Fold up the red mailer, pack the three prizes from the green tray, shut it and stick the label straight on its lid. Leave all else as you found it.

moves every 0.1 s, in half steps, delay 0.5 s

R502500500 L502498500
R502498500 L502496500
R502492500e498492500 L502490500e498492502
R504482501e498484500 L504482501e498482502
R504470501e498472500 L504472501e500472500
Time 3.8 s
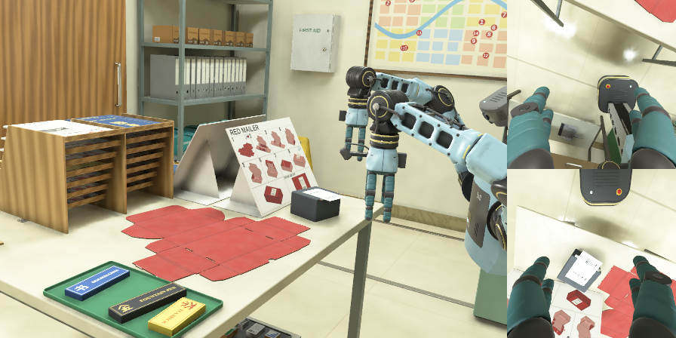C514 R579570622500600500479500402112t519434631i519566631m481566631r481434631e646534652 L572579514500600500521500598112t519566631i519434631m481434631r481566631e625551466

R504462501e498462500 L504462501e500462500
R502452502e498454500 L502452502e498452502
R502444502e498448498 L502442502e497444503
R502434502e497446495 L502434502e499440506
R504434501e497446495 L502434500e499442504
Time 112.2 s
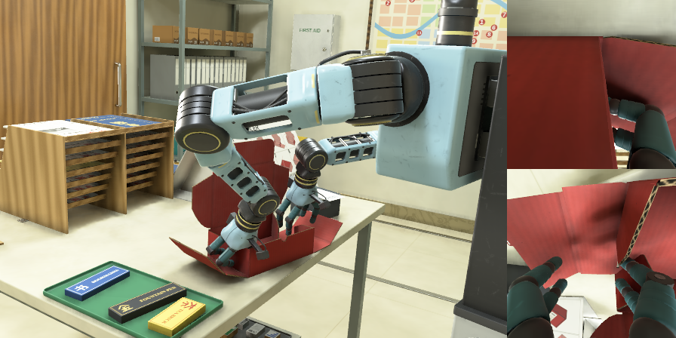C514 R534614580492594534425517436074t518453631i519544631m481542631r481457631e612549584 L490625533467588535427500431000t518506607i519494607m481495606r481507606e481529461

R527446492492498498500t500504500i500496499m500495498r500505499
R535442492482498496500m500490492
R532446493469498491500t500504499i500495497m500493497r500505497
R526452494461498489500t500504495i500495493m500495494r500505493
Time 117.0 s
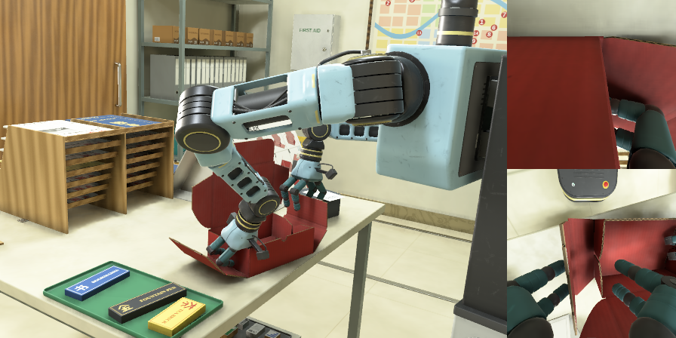C514 R535600573487598489429483432057t519463619i519537619m481536619r481463619e618546586 L490625533467588535427500431000t518506607i519494607m481494606r481507606e481529461

R463498463
R500498498r500501500
R538498533t500501500
R562500559
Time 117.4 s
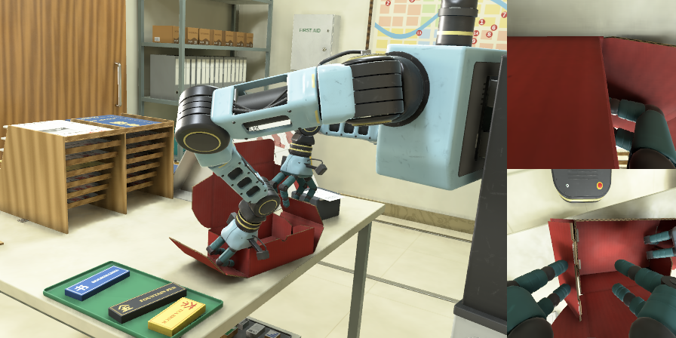C514 R527597566487599488429483432057t519463619i519537619m481536619r481463619e609547584 L490625533467588535427500431000t518506607i519494607m481495606r481507606e481529461

R573506568
R573512568
R570514563i500492494m500492494r500508494
R564504560
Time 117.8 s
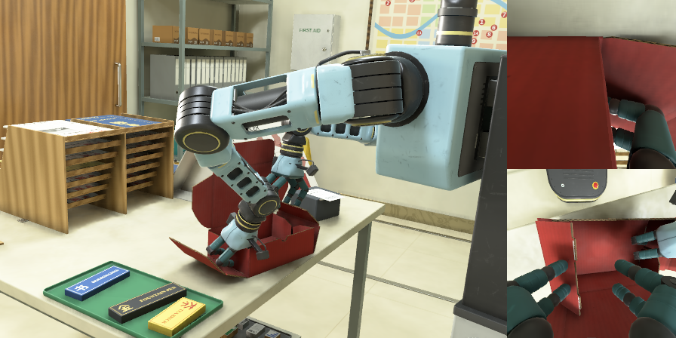C514 R523597562487599489429483432057t519463619i519537619m481536619r481463619e605547582 L490625533467588535427500431000t518506607i519494607m481495606r481507606e481529461

R554486551
R537454535t500503499i500498500m500498500r500502500e535470518
R520438519t500512495i500488496m500488496r500512496
R509450506t500507494i500498498m500499498r500501498
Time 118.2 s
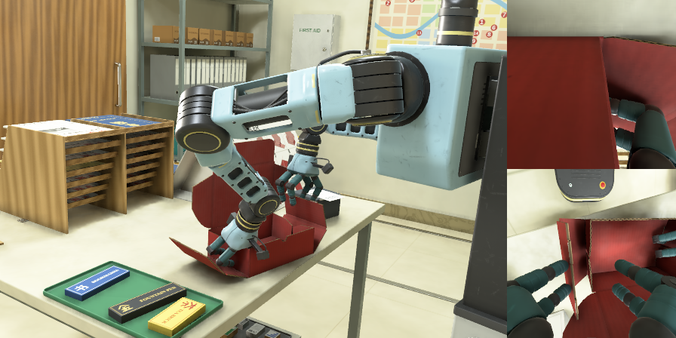C514 R536598575487598488429482432055t519464619i519535618m481535618r481465618e620546587 L490625533467587535427500431000t518506607i519494607m481495606r481507606e481529461

Rt500504495
Rt500502498i500497497m500497497r500503497
Rt500500499i500503500m500502500r500498500
hold
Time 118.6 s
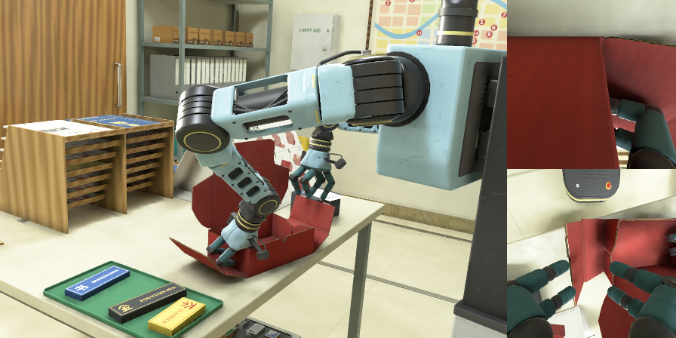C514 R544593582486598489429482432042t519468617i519527614m481527614r481473614e627542590 L490625533467588535427500431000t518506607i519494607m481495606r481507606e481529461

R500500500t500499499i500503501m500503501r500497501
R520518519t500500499
R546540541498500502500
R566560560492500506500
R570566563489500512500i500501500m500501500r500499500
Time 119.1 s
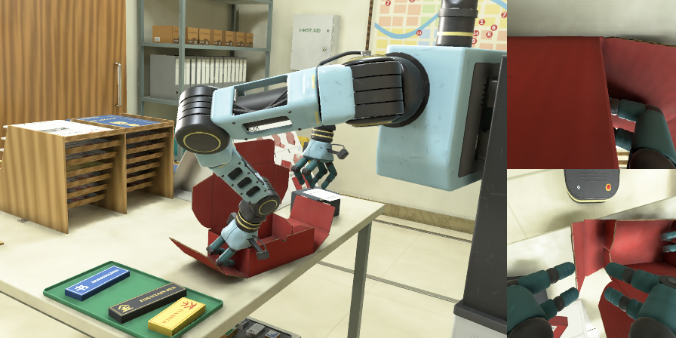C514 R544590582487598488429483432035t519473612i519525611m481525611r481475611e627541590 L490625533467588535427500431000t518506607i519494607m481495606r481507606e481529461

R552568549486500517500
R527568525483500519500t500499501i500501501m500501501r500499501
R500556500483502521500
R482540481483502519500t500498502i500502502m500502502r500498502
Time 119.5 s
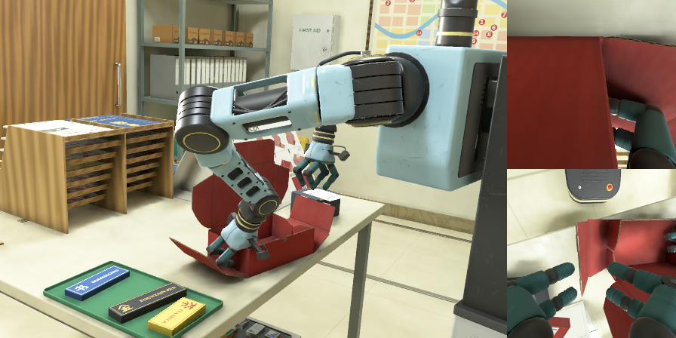C514 R548594586487598488429482432037t519473611i519527611m481527611r481473611e634541590 L490625533467588535427500431000t518506607i519494607m481495606r481507606e481529461

R468514468484502517500
R463492463486500515500t500497503i500503503m500503503r500497503
R458478458487500513500i500504503m500503502
R456476457489500514500t500496503i500506504m500504503r500496503
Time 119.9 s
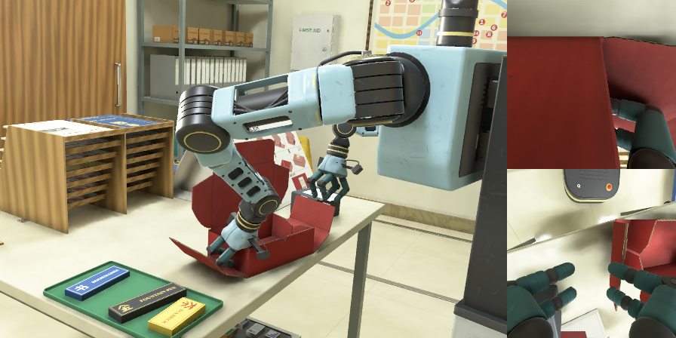C514 R556605593478595479431469434039t519473612i519527612m481527612r481472612e642542588 L490625533467587535427500431000t518506607i519494607m481495606r481507606e481529461

R455478455489500512500
R453484454491500512500t500496503i500507504m500504503r500496503
R453490454489500512500t500497502
R453496454489500512500t500497502i500506504m500503502r500497502
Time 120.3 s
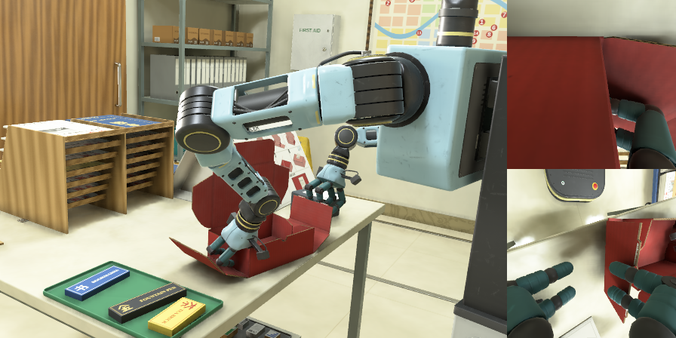C514 R551607588469590471434457438044t519470614i519530614m481530614r481470614e641544587 L490625533467587535427500431000t518506607i519494607m481495606r481507606e481529461

R453502454489500514500
R453508454487500513500e476520490
R455514455486500515500
R456520459486500515500i500501500
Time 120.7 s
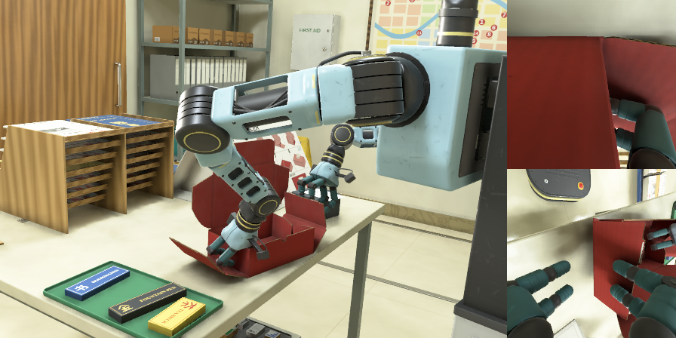C514 R544604582463586466437450441052t519466617i519534617m481533617r481467617e639546586 L490625533467587535427500431000t518506607i519494607m481495606r481507606e481529461

R461532462494500509500 L501506496
R470544471502500498500t500505497i500496497m500494496r500506496 L501502496
R480552479508500494500t500508494i500492494m500492494r500508494 L501498496
R489554487i500491494 L501494496
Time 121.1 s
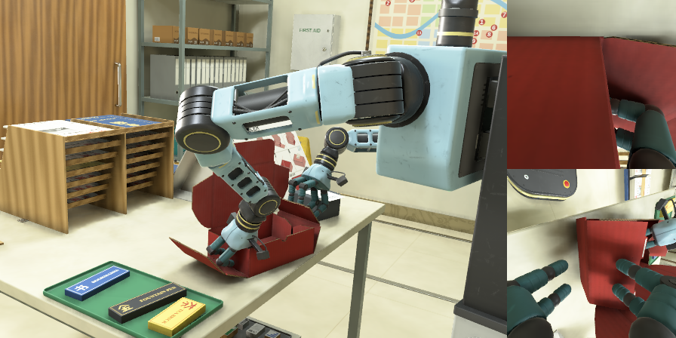C514 R536604574457580459442440445060t519463619i519539621m481536619r481464619e634550584 L490625533467587535427500431000t518506607i519494607m481495606r481507606e481529461

R497544493505502495500t500505496i500497499m500499500r500505496 L500492498m500515484r500485489
R501532496508502494500t500502500i500496500m500495499r500504499 L502490498e498488502
R501520496510500490500m500494499r500503501 L502490498
R501514496513500487500t500503499i500493498m500492496r500504499
